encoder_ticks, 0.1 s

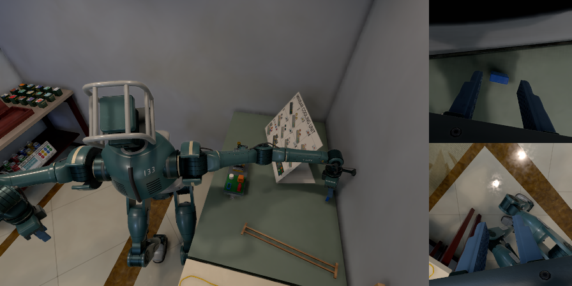R joints 114 70 -78 126 -61 112 111, 302 -278 274, 0 0 -100, -74 -67 1, 31. L joints 123 113 -95 39 -113 83 160, 57 858 70, 14 20 -97, 82 -57 0, 44. Torso joints 292. Base. Camera 669 297 1011, -72 1 -69, 4 100 -2
3342,2847,1164,3486,1351,3324,3309,31,3448,3334,966,2496,761,2987,3873,44,292,0,0,2048

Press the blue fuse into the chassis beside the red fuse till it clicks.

3342,2846,1164,3486,1351,3324,3310,31,3453,3337,955,2497,764,2979,3872,44,292,0,0,2048
